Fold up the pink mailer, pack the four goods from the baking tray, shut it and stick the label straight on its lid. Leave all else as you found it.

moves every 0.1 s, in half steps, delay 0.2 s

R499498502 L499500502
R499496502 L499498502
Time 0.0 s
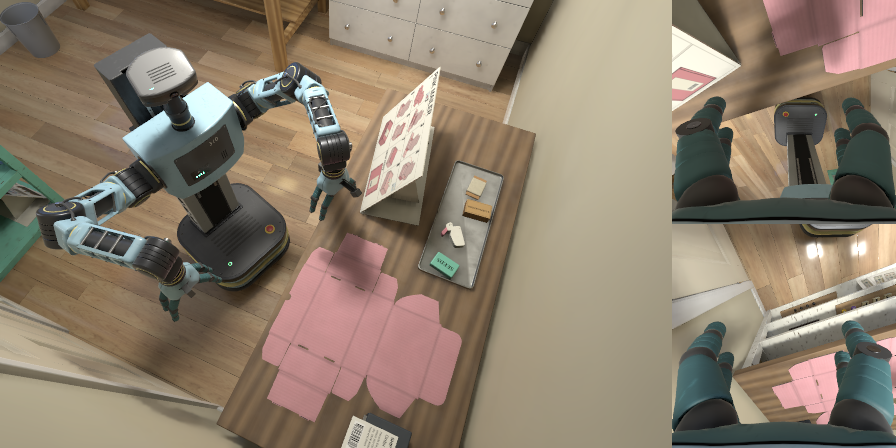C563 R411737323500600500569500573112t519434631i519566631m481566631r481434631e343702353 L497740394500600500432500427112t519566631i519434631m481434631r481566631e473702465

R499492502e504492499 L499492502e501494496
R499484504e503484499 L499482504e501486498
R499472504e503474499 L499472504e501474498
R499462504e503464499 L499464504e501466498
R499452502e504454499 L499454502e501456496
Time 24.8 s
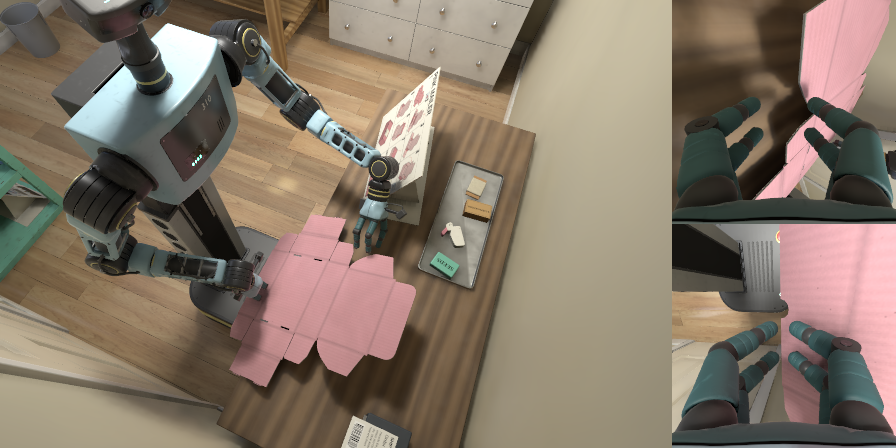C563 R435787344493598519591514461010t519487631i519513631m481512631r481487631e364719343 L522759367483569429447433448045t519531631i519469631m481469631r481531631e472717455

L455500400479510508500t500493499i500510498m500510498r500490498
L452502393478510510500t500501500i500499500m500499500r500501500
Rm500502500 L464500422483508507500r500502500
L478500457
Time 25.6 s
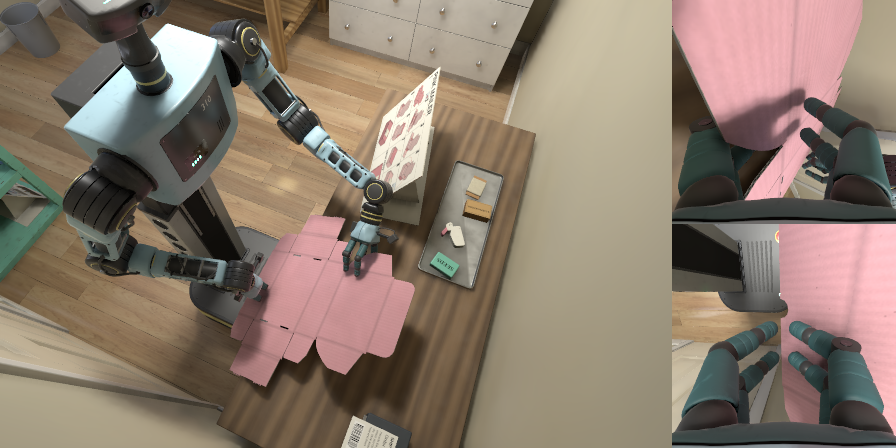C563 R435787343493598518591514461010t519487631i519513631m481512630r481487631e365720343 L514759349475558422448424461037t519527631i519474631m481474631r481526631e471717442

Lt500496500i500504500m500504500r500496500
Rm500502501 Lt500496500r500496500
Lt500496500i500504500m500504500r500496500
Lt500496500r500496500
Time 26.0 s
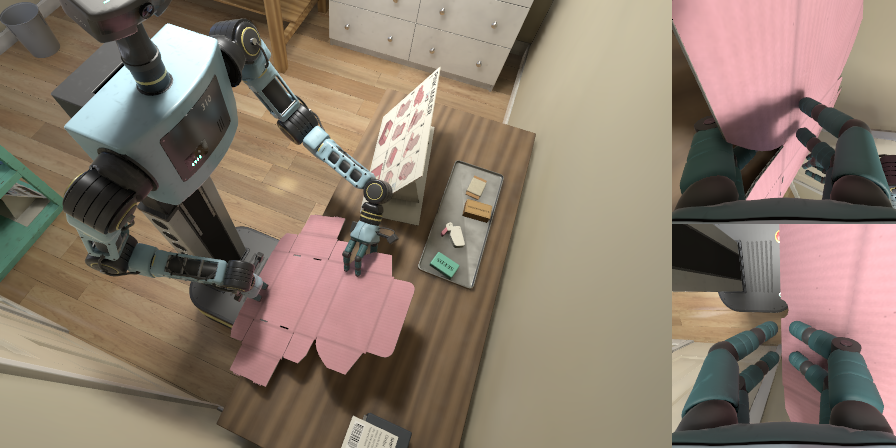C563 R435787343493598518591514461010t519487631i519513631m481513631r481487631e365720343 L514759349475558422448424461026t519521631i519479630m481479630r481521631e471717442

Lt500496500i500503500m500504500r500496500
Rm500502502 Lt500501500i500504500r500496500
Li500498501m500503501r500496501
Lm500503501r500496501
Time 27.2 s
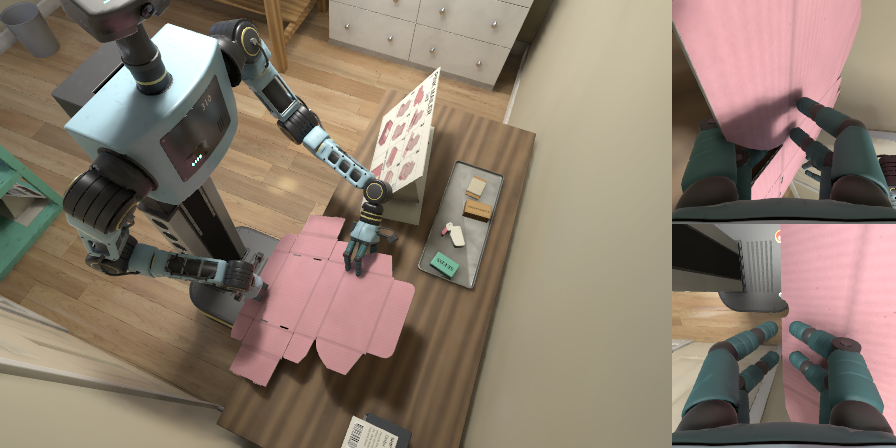C563 R435787343493598518591514461010t519487631i519513631m481514631r481487631e365720343 L514759349475558422448424461023t519520631i519481631m481492631r481514631e471717442

Rm500501500 Lt500477489i500534481m500531477r500467480
Lt500478488i500530481m500534473r500465476
Lt500483491i500521487m500535471
Lt500484492
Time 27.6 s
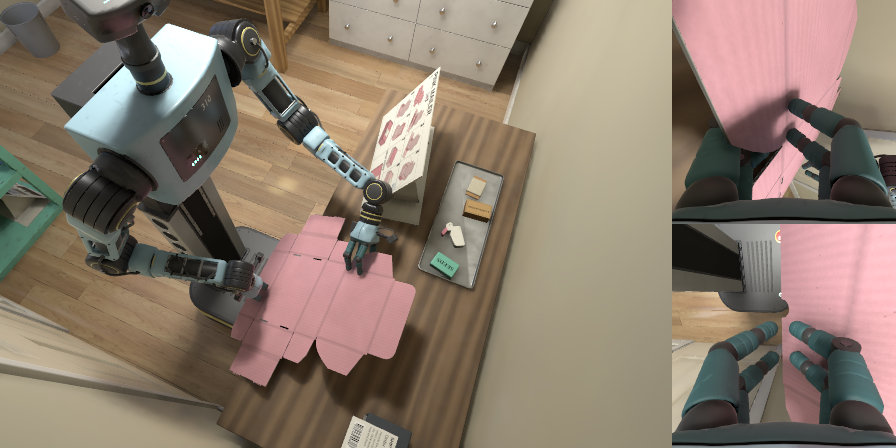C563 R435787343493598518591514461010t519487631i519513631m481514631r481487631e365720343 L514759348475557422448424461000t519511628i519494626m481495630r481509629e471717442

Lt500485493
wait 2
R517464493492500491500
R536428484484502483500
R566408476477502474500
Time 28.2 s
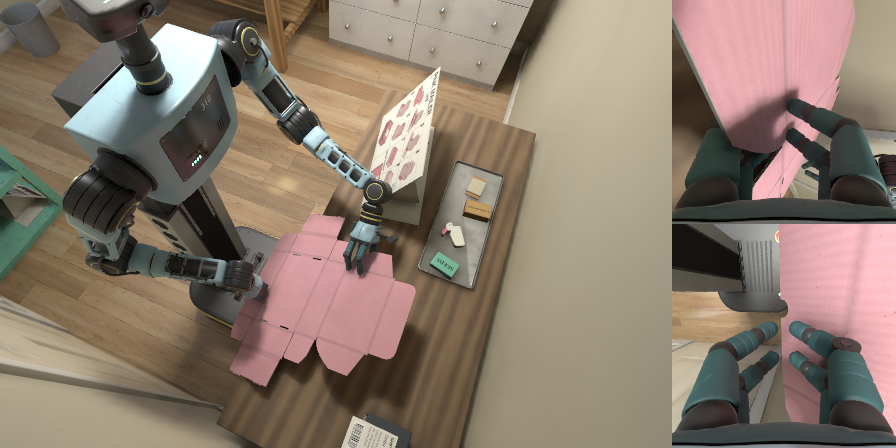C563 R435787343493598518591514461010t519487631i519513631m481513631r481487631e365720343 L514759348475557422448424461000t519510627i519494627m481495630r481509629e471717442

R585412474475502473500m500501501
R604426474473500471500m500499500
R617444473475500471500 Lt500487494i500521488m500535471r500467476
R624468478475500471500
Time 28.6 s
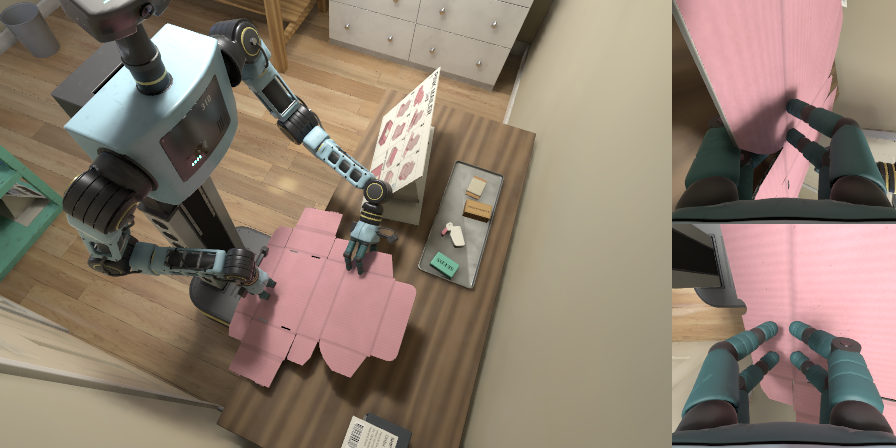C563 R446774339506600507591497460010t519487631i519513631m481515631r481487631e366720342 L514759349475557422448424461000t519509627i519494627m481496629r481509629e471717442

R621494481475500473500 L499500502499500496500
R595520483481500480500 L497506503489502480500
R565536485 L494514505478504464500
R537546488 L487520507465508450500
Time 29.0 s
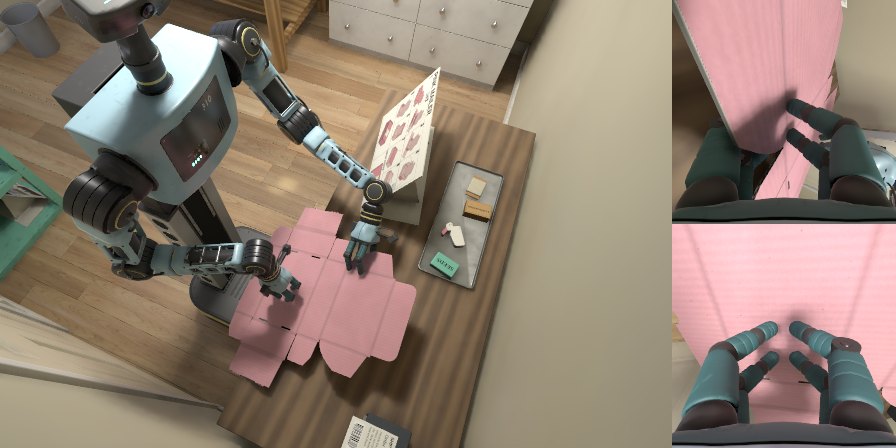C563 R466769335520598493590479461010t519487631i519513631m481513631r481487631e377724341 L514759349475557422448424461000t519509627i519494627m481496629r481509629e471717442

R521546494 L476520511459512443500i500520488m500534472
R510536495t500501500i500504501 L459504517449522436500
R508526496i500502500 L445484523441530425500m500534472
Ri500501500 L433472527441532415500
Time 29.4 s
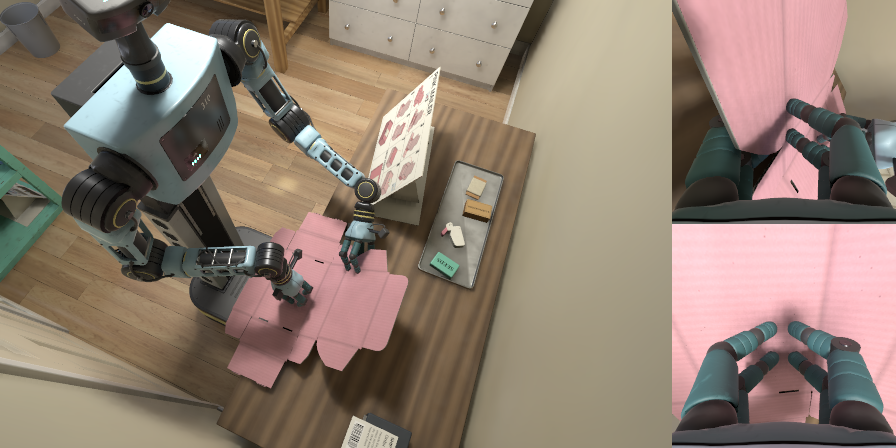C563 R473775334523597490589475462010t518486631i519512631m481512631r481487631e383725340 L512762350485547413427435477000t519509627i519494627m481495630r481508629e465720446

L423470533443530407500m500535470
L416482535450528405500
R496506501r500498501 L420496534456526411500
R484482505 L442504526470518436500t500488494m500533471
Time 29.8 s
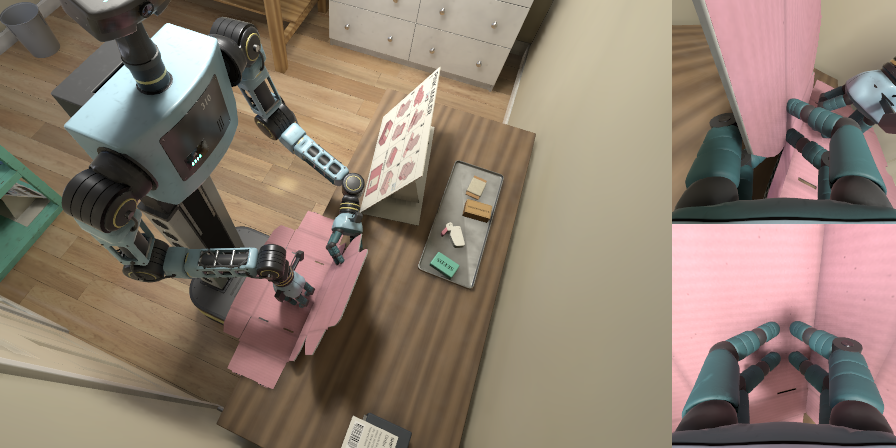C563 R473776333524597490589474462009t518488630i519513631m481513631r481489630e384725340 L502757354486523404404473507000t519509627i519495627m481496630r481508629e453724451

R462456507t500491501i500506500m500507500r500490501
R418446487499500497500t500478501i500518500m500518500r500478501 Lt500485491i500523483m500532475r500469478
R376454460497500495500t500473500i500526500m500526500r500473500 L492508504
R354472423497500495500t500481500r500480500e345444473
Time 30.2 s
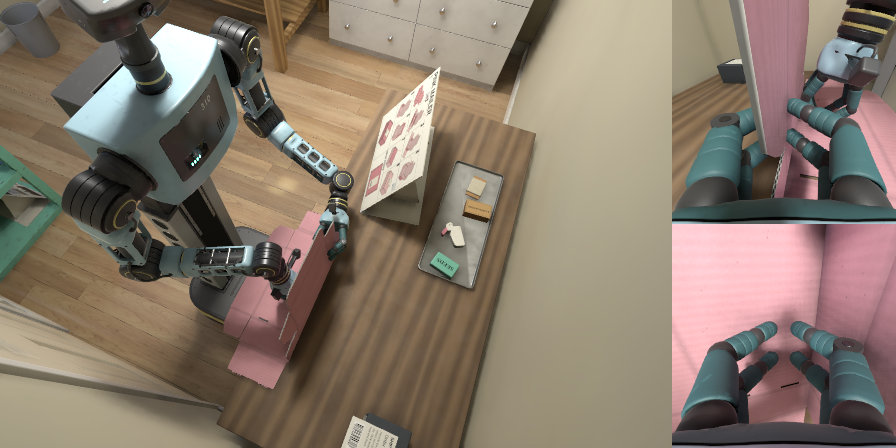C563 R470773334524597490589474462017t518483631i519516631m481516631r481484631e382724340 L494756357484512402402509517000t519509627i519495627m481496629r481508629e445725454

R352484398495500494500e346428465 L491510503501504496500
R363496374495500494500 L476516509496522474500t499485492m500532476
R376504361495500494500 L459522519489542446500i500522485
R390510349495500494500 L446530525489558427500
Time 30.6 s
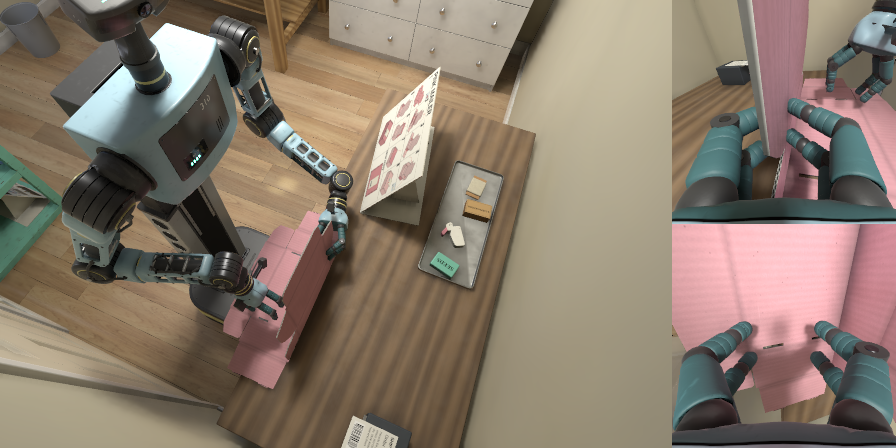C563 R448768322528595489588470462062t518461632i519539631m481538631r481461631e360717337 L493756358483512402402512519000t519509627i519496626m481496629r481508629e445725454

R404514351495500494500 L444540527491562420500
R434512388 L449546524498558420500
R468506436497500497500 L457550522503552421500
L464546516507544429500
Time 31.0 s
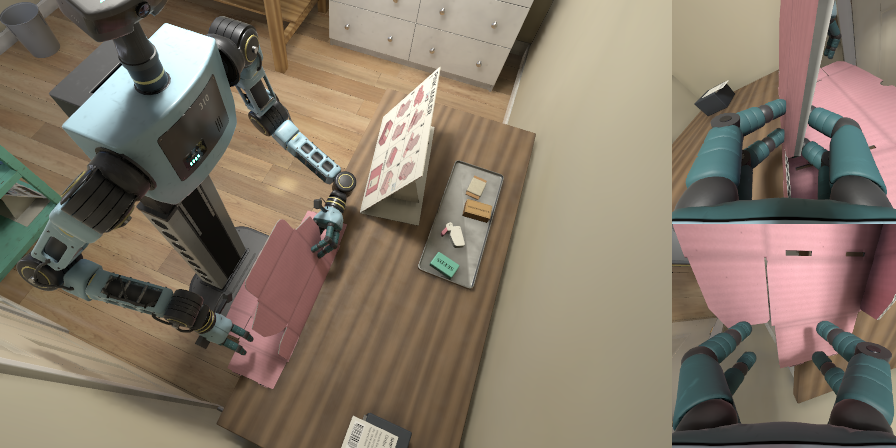C563 R430770299531594488586467462064t518460632i519540631m481540631r481460631e343704329 L484759361461517410423548542000t519510628i519497626m481496629r481508629e449724456

L470542516510538434500
L473542513514532441500
L476542511517530451500
R500500500 L481538509516522467500
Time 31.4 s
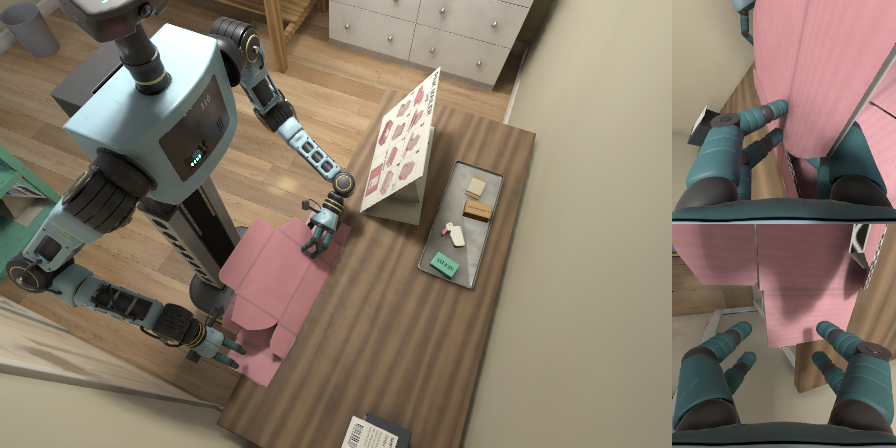C563 R428770293532594487586465463064t518460632i519540631m481540631r481460631e341700327 L479765364453537420460571557000t518510628i519497625m481493630r481506628e452723458

hold
L486530506m500536475r500473479
hold
hold
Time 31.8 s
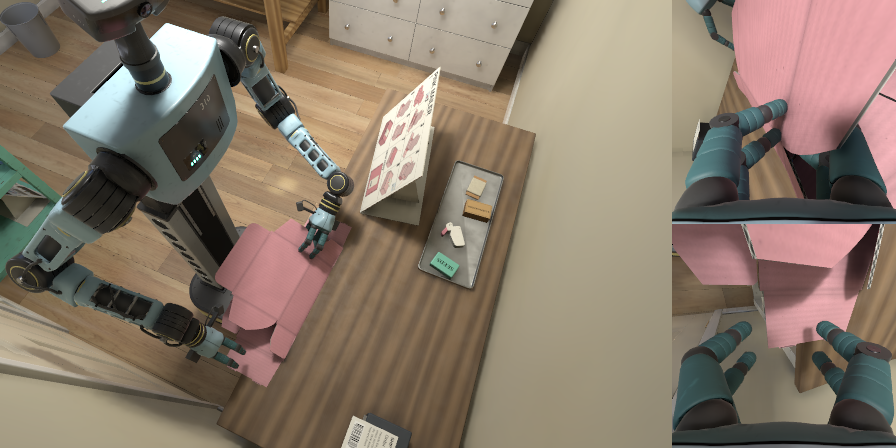C563 R427770293532594487586465463064t518460632i519540631m481540631r481460631e341700327 L477767364455550426480575563000t518510628i519496626m481491629r481505628e454723461

hold
hold
hold
hold
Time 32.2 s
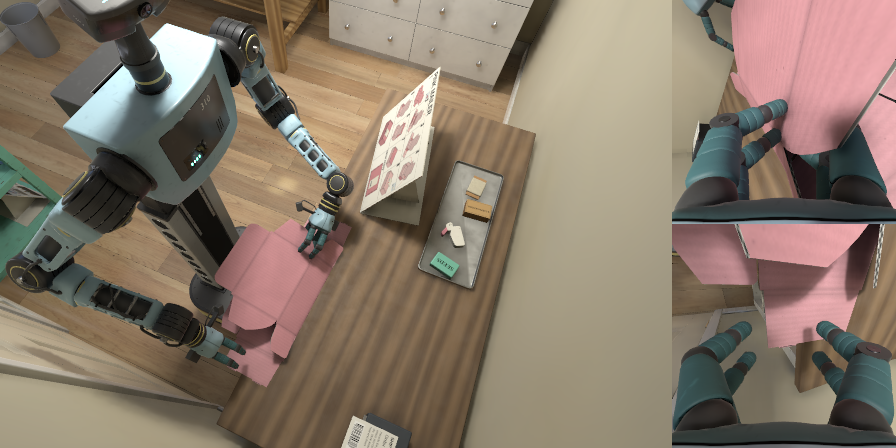C563 R427770293532594487586465463064t518460632i519540631m481540631r481460631e341700327 L477767365455550426480575563000t518510628i519496626m481491629r481505628e453723461

hold
hold
hold
hold
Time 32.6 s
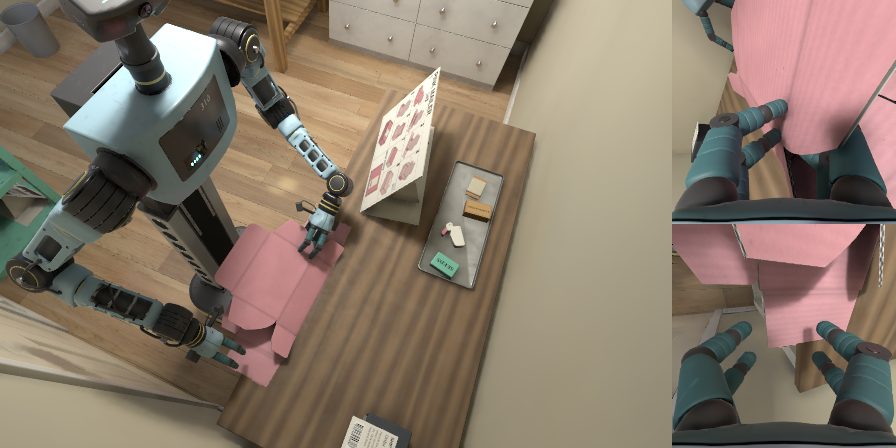C563 R427770293532594487586465463064t518460632i519540631m481540631r481460631e341700327 L477768365454550426480575563000t518510628i519496625m481491629r481505628e453723461

hold
hold
hold
R502500501
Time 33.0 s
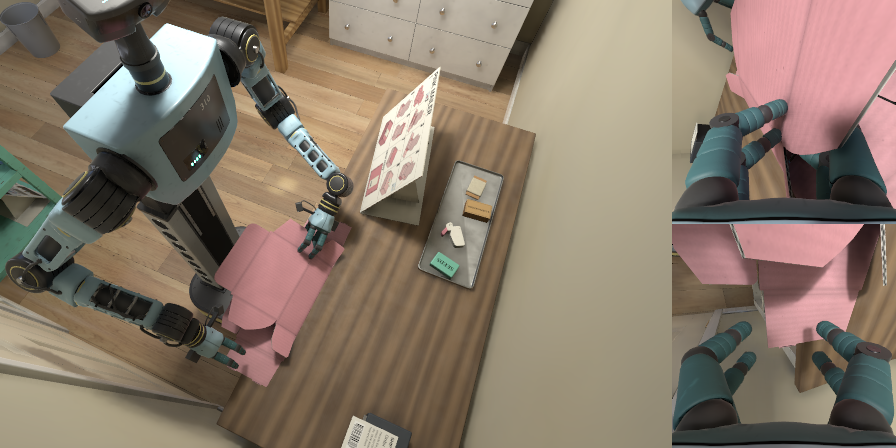C563 R427770293532594487586465463064t518460632i519540631m481540631r481460631e341700327 L477768365454550427480575563000t518510628i519496625m481491629r481505628e453723461

hold
hold
hold
hold
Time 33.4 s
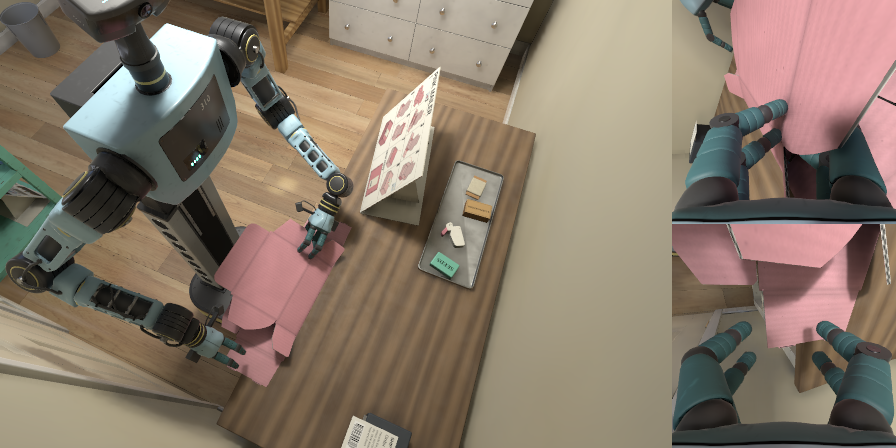C563 R428770293532594487586465463064t518460632i519540631m481540631r481460631e341700327 L477768365454550427480574564000t518510628i519496625m481491629r481505628e453723461

hold
hold
hold
hold
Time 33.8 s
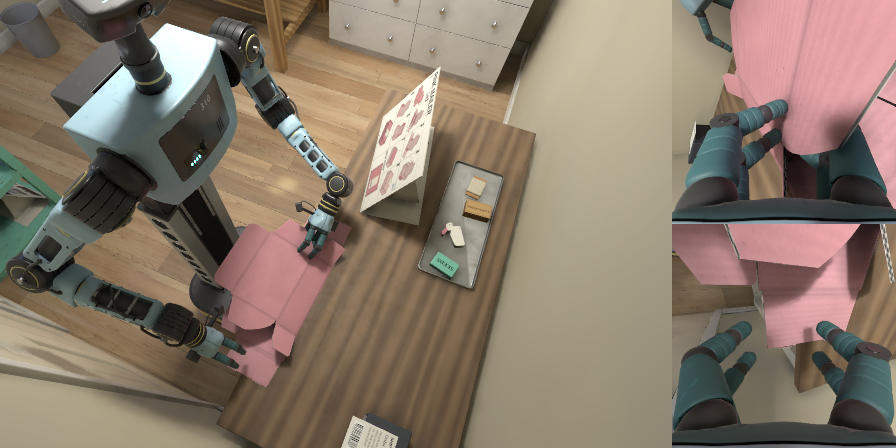C563 R428770293532594487586465463064t518460632i519540631m481540631r481460631e341700327 L477768365454550427480574564000t518510628i519496625m481491629r481505628e453723461

hold
hold
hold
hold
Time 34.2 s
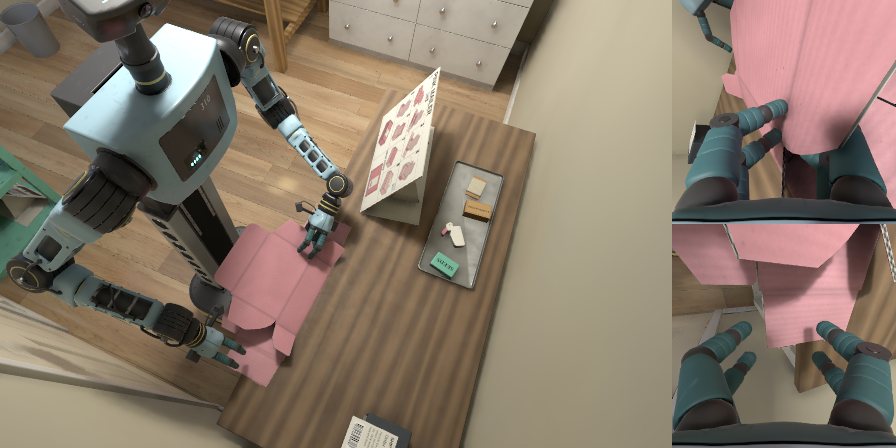C563 R428770293532594487586465463064t518460632i519540631m481540631r481460631e341700327 L477768365454550427480574564000t518510628i519496625m481491629r481505628e453723461

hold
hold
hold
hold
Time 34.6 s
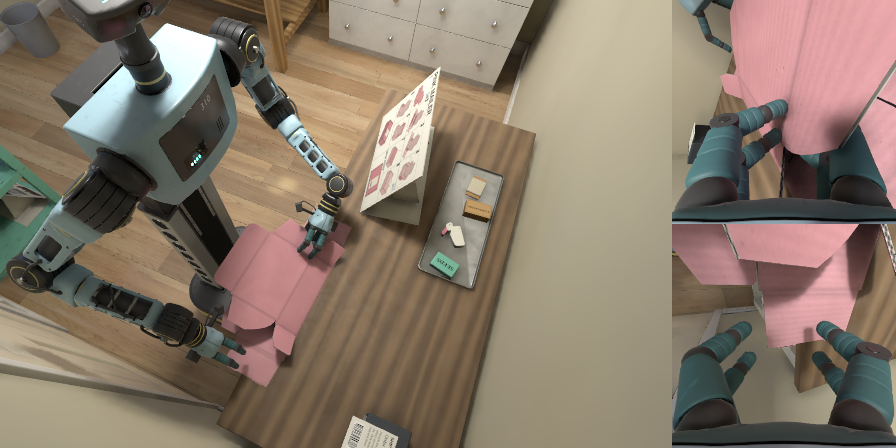C563 R428770293532594487586465463064t518460632i519540631m481540631r481460631e341700327 L476769365454550427480574564000t518510628i519496625m481492628r481505628e453723461

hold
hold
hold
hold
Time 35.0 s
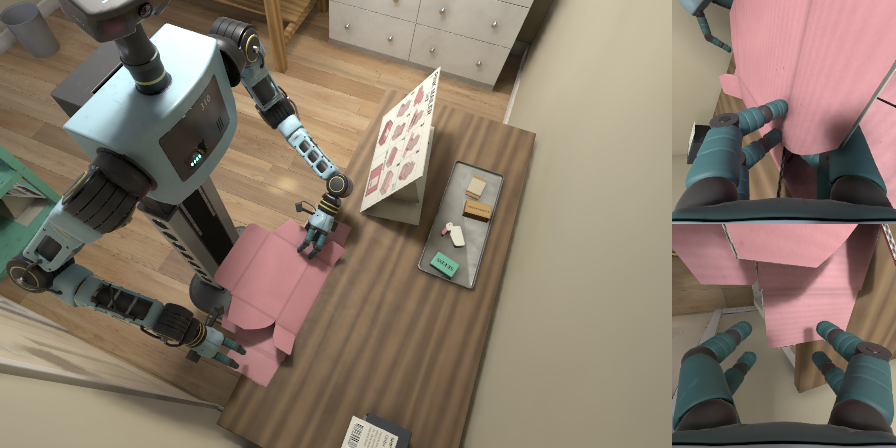C563 R428770293532594487586465463064t518460632i519540631m481540631r481460631e341700327 L476769365454551427480574564000t518510628i519496625m481492628r481506628e453723461

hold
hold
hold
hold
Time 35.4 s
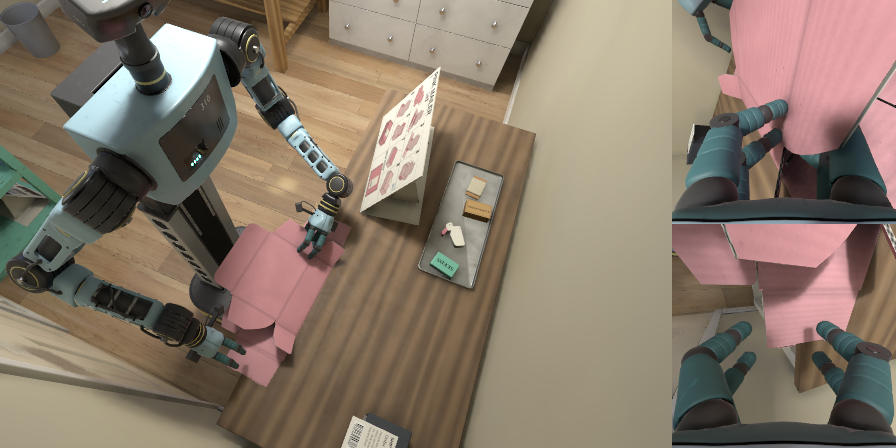C563 R428770293532594487586465463064t518460632i519540631m481540631r481460631e341700327 L476769365453551427480574564000t518510628i519496625m481492628r481506628e453723461

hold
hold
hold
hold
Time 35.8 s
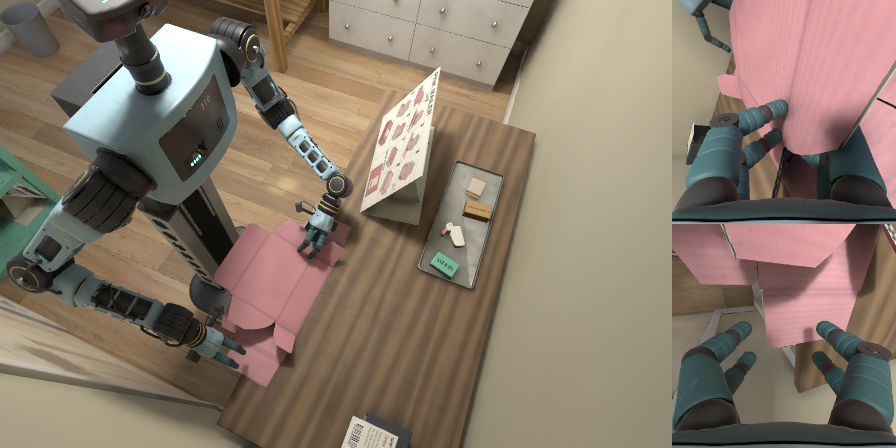C563 R428770293532594487586465463064t518460632i519540631m481540631r481460631e341700327 L476769365453551427480574564000t518510628i519497625m481492628r481506628e453723461

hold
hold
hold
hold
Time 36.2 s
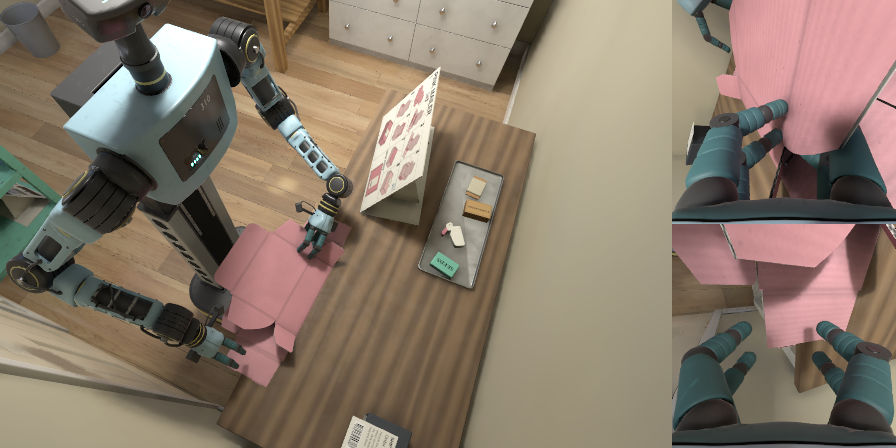C563 R428770293532594487586465463064t518460632i519540631m481540631r481460631e341700327 L476769365453551428480574564000t518510628i519497625m481492628r481506628e453723461

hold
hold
Lm500534477r500471478
hold
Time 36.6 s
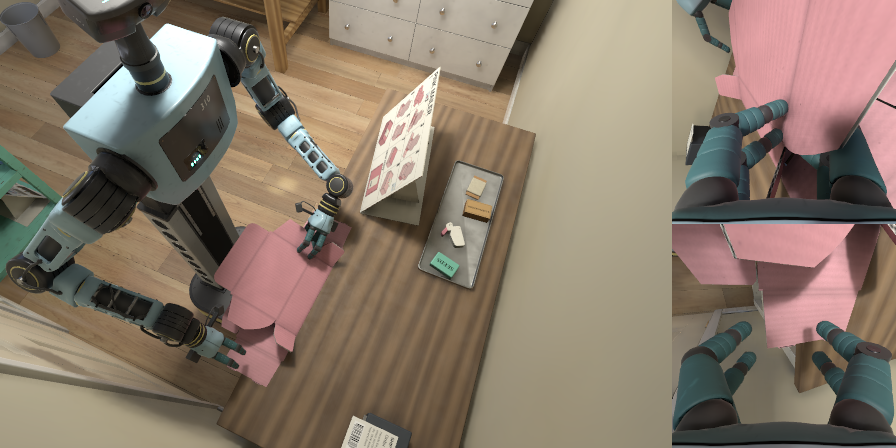C563 R428770293532594487586465463064t518460632i519540631m481540631r481460631e341700327 L476769365453551428480574565000t518510628i519497625m481493628r481506628e453723461

hold
hold
hold
hold
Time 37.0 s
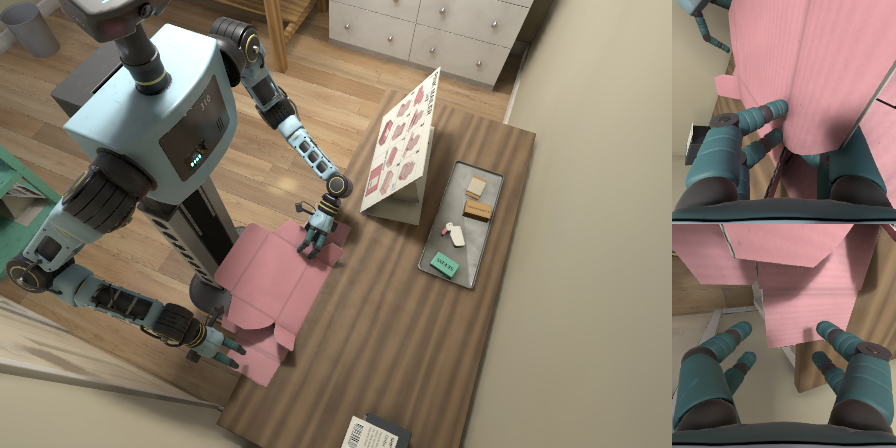C563 R428770293532594487586465463064t518460632i519540631m481540631r481460631e341700327 L476769365453551428480574565000t518510628i519497625m481493628r481506628e453723461

hold
hold
hold
hold
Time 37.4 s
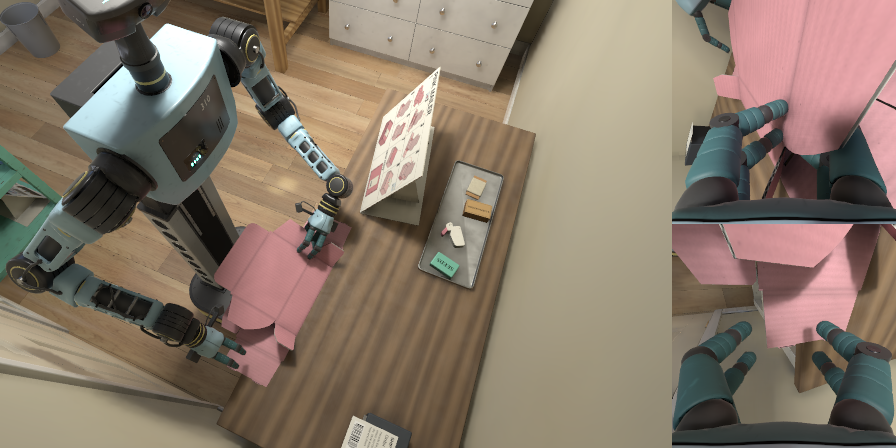C563 R428770293532594487586465463064t518460632i519540631m481540631r481460631e341700327 L476769365453551428480574565000t518510628i519497625m481493628r481506629e453723461

hold
hold
hold
hold
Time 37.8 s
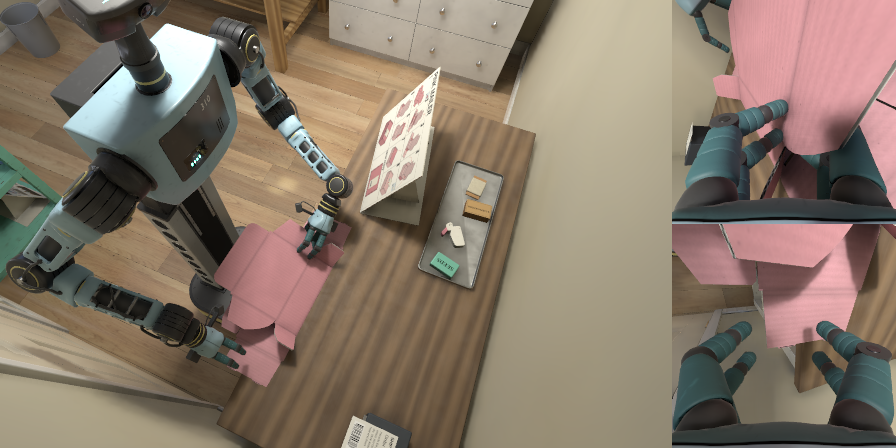C563 R428770293532594487586465463064t518460632i519540631m481540631r481460631e341700327 L476769365453551428480574565000t518510628i519497625m481493628r481506629e453723461

hold
hold
hold
hold
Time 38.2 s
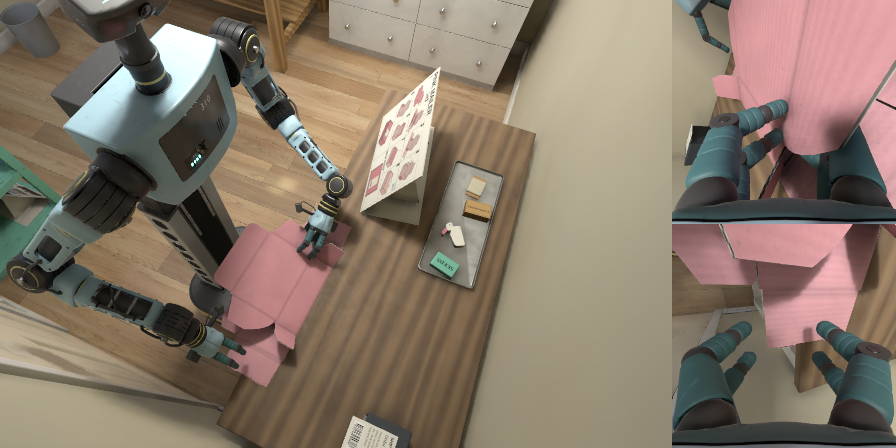C563 R428770293532594487586465463064t518460632i519540631m481540631r481460631e341700327 L476769365453551428480573565000t518510628i519497625m481493628r481506629e453723461

L509490499496488528500
L518474495489474555500
L530462490487462576500
R501500503 L540456487489456584500i500519487m500532478r500470476
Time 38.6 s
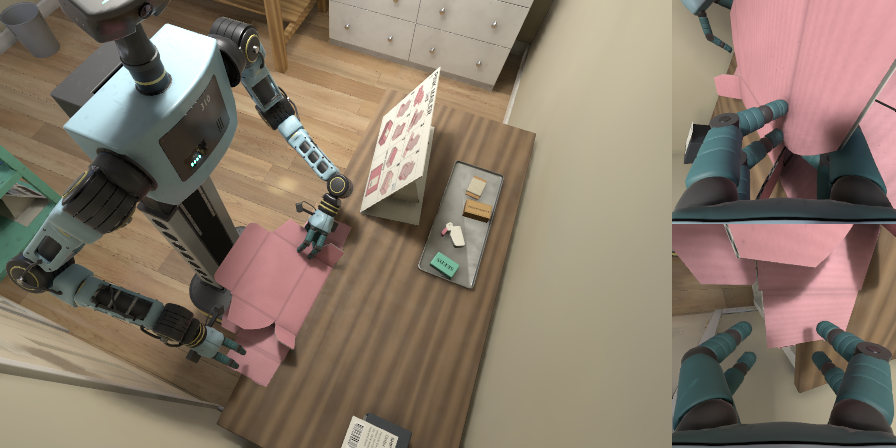C563 R428770293532594487586465463064t518460632i519540631m481540631r481460631e341700327 L476769365452547426474573563000t518510628i519497625m481494628r481507629e453723460

L547458483494450586500
L554462481500444588500
L557468478504440587500
L560476477511438585500
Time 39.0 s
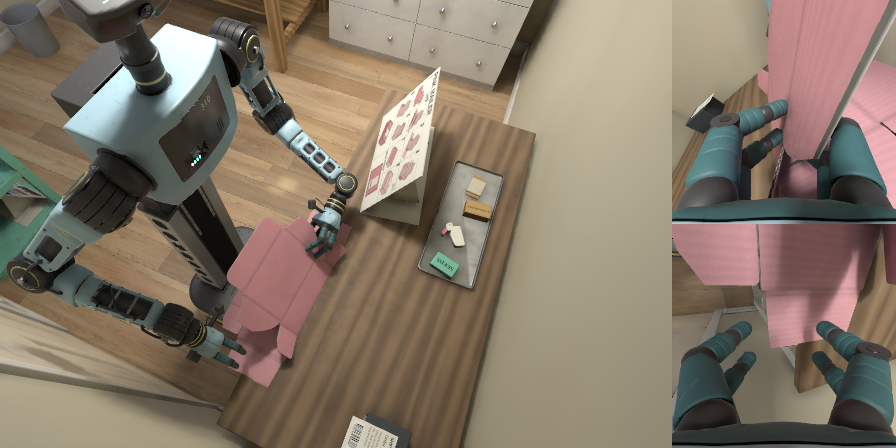C563 R428770293532594487586465463064t518460632i519540631m481540631r481460631e341701327 L483761362457521412431554548000t518510628i519497625m481494629r481506628e451724457

L560484475519444579500i500520486m500533476r500471478
L557492478524456572500t500489494i500516490m500527484r500477485
L543498484519472552500t500496499i500506497m500510496r500492496
Lt500501501i500499500m500499500r500501501
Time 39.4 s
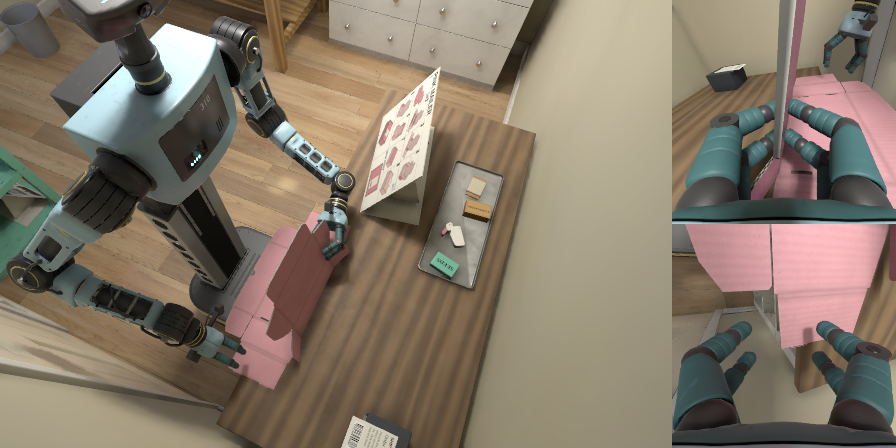C563 R428770294532594487586465463064t518460632i519540631m481540631r481460631e341701327 L492756358478513403404513523000t518509627i519496626m481493629r481506628e447725454

Lt500503500i500498499m500497499r500503500
Lt500505500i500497500m500496499r500505500
Lt500512502i500488502m500487500r500514501
Lt500512503i500486504m500487501r500514502
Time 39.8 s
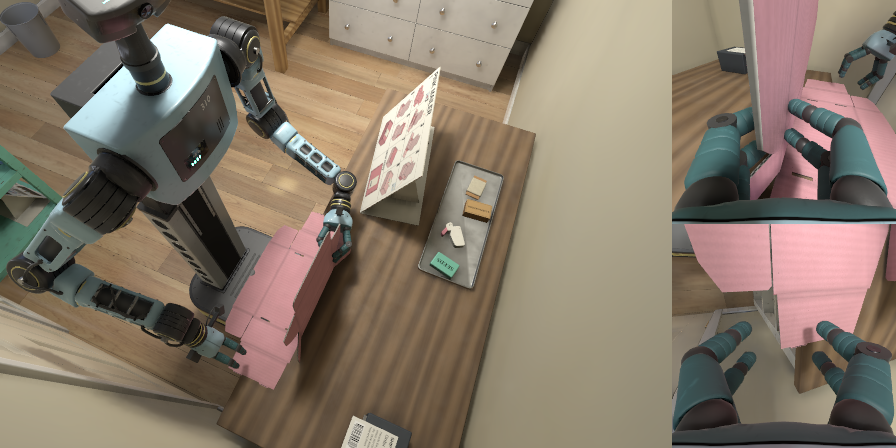C563 R428771293532594487586465463064t518460632i519540631m481540631r481460631e341701327 L497756356484516403401495515002t518512628i519493626m481490630r481508629e447725454

Lt500507503i500488504m500490501r500510502
L502498507t500506502i500488503m500491501r500509502
L517492539499500502500t500508501i500488502m500490501r500510501
L535486576501500504500e514492548
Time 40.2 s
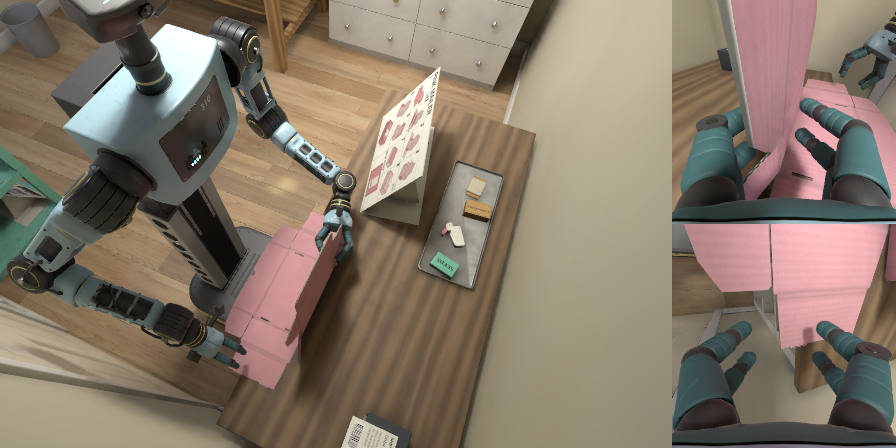C563 R428771293532594487586465463064t518460632i519540631m481540631r481460631e341701327 L497757356485516402401495515027t518523631i519480630m481478631r481521630e447725454

L550480608503498505500i500494500m500495500r500506500
L552478615503498505500
L540484586
hold
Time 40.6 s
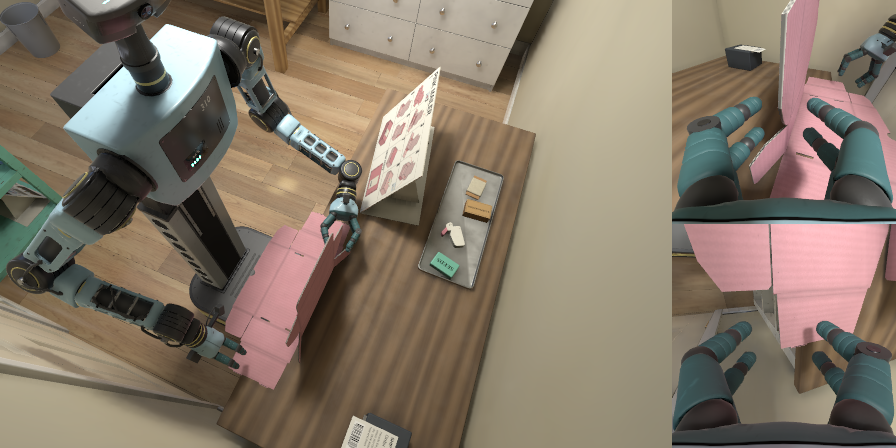C563 R428771293532594487586465463064t518460632i519540631m481540631r481460631e341701327 L501755365485517403401493514044t518530631i519470631m481470631r481530631e448724459

L507496517
hold
hold
hold
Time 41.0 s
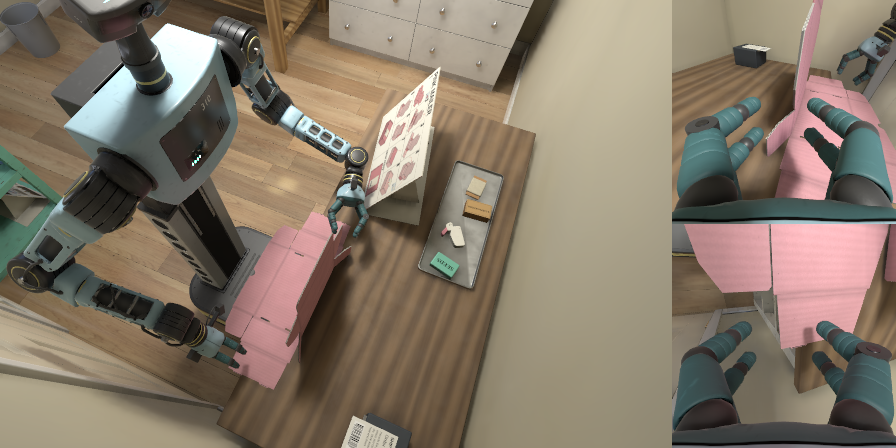C563 R428770294532594487586465463064t518460632i519540631m481540631r481460631e341701327 L506753376485517403401491514045t518531631i519469631m481469631r481531631e450723465

hold
hold
L499500502
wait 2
L499498502
R497502501e503494503 L499490502e503490499
Re505486504 L499480502e503480499
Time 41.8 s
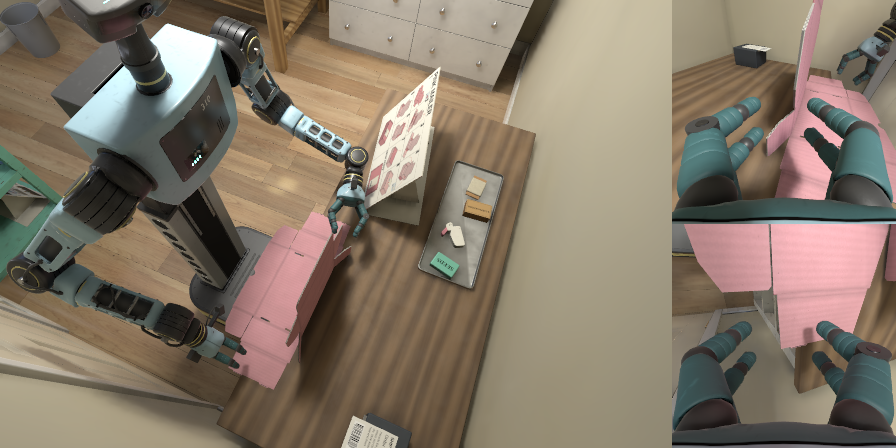C563 R428771294532594487586465463064t518460632i519540631m481540631r481460631e341701327 L506753376485517403401491513045t518531631i519469631m481469631r481531631e450723465

Re510478503 L499468502e503468499
R500500500e511472504 L499460502e503460499
Re511470504 L500456500e503456499
Re511468504 L500456500e503456499
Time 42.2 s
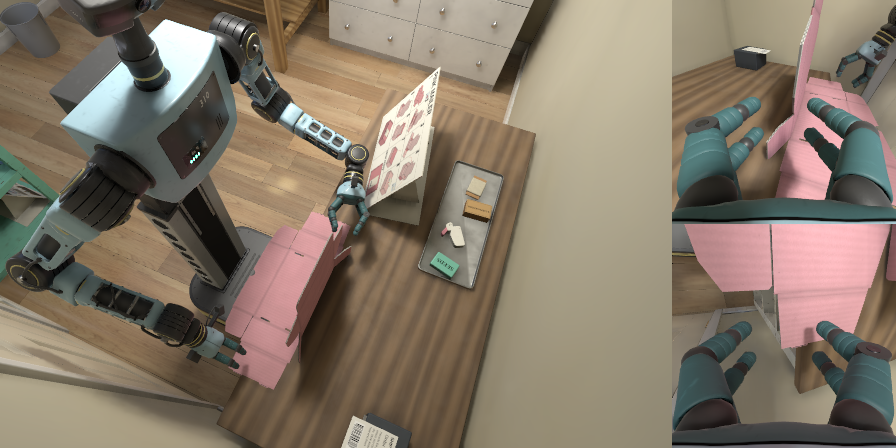C563 R428771293532594487586465463064t518460632i519540631m481540631r481460631e341699327 L506750376485517403401491514045t518531631i519469631m481469631r481531631e450720465

R499498502e511472504 L499460502e501460498
Re508476502 L497468501e501468498
R497496501 L497480501e501480498
hold
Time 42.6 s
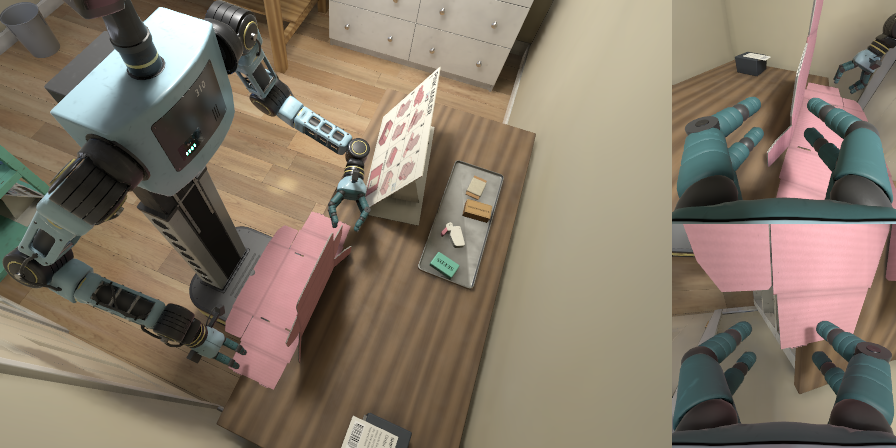C563 R428771293532594487586465463064t518460632i519540631m481540631r481460631e343694328 L507743376485517403401491514045t518531631i519469631m481469631r481531631e450713465

hold
hold
L496498507501504496500t500501500i500499500m500499500r500501500
L476504530511526478500t500513500i500487500m500487500r500513500
L452512552522550455500t500515500i500485500m500485500r500515500
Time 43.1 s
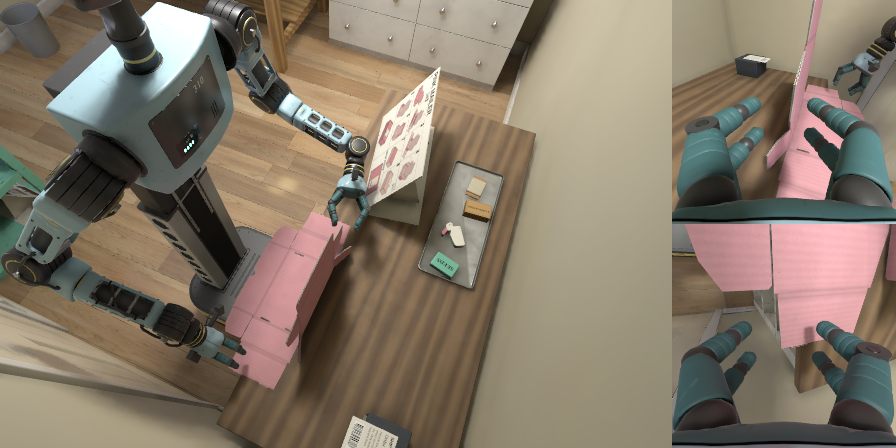C563 R428771293532594487586465463064t518460632i519540631m481540631r481460631e344692328 L506741376485517403401491514045t518531631i519469631m481469631r481531631e450710465

L427524553530568438500
L410538535535578429500
L401548503537580428500
L399554473537582428500
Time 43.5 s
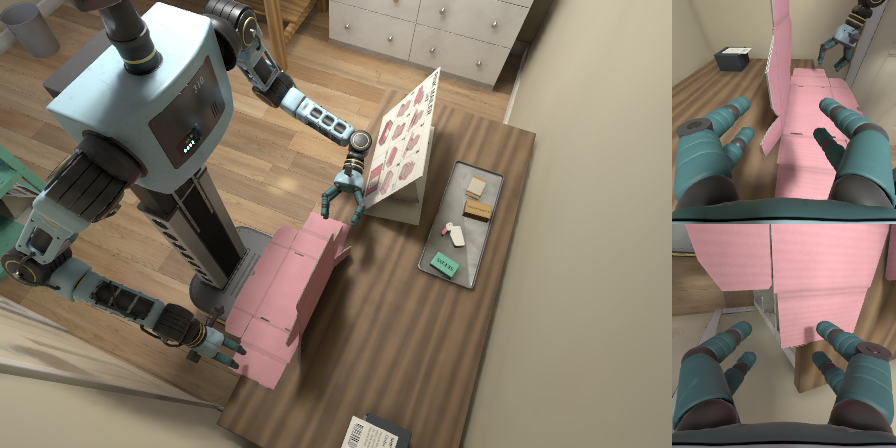C563 R428771293532594487586465463064t518460632i519540631m481540631r481460631e344692328 L500743382471530409406508533071t518544631i519457631m481457631r481543631e453708470

L405556448538582426500
R500500508 L412556431538582426500
R496498547497500495500 L425554418538582426500
R490496593495502490500 L436552409538580426500
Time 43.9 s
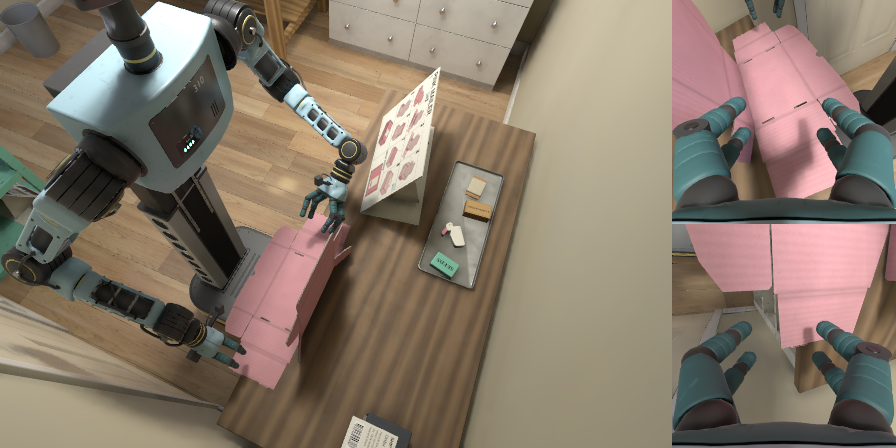C563 R428770294532594487586465463064t518460632i519540631m481540631r481460631e344692328 L484752380454561436438529573075t518546631i519454631m481454631r481546631e459707471

R489496629494502486500 L452550399536580425500
R493500644493502483500 L468546394536578425500
R501512647493502483500 L498538391536580425500
R510524643493500483500 L525532393533576428500
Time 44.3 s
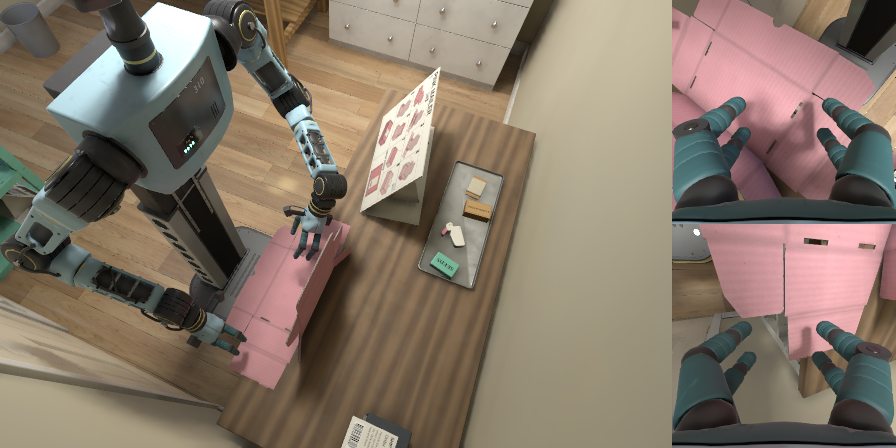C563 R427770304535592485585461463064t518460632i519540631m481540631r481460631e341691337 L473762366464589471489527596075t518546631i519454631m481454631r481546631e467707454

R526544634493500483500 L542538417525554447500
R541556617493500483500 L546550447514530469500
R556546576 L532552477
R561526533 L516544495
